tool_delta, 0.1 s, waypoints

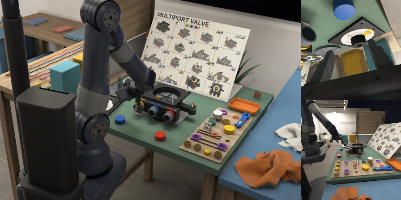R -85 759 1383, -41 71 57, -80 1 -59, 61. Base. Camera 870, 2 48 88, 100 -4 0

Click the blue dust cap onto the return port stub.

R505501506500500500495
